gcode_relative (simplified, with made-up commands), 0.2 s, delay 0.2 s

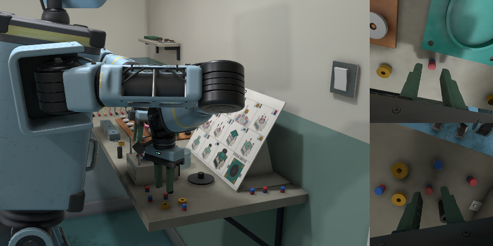R 285 -108 42, 0 1 -100, -51 86 1, 30. L 315 323 45, -15 0 -99, 1 -100 0, 30. Base. Camera -45 -1129 529, 34 90 -27, 93 -36 1

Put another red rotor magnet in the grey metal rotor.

T1 G91 G1 X-0.5 Y-0.5 Z-5.7
T2 G91 G1 X-1.3 Y0.1 Z-6.3
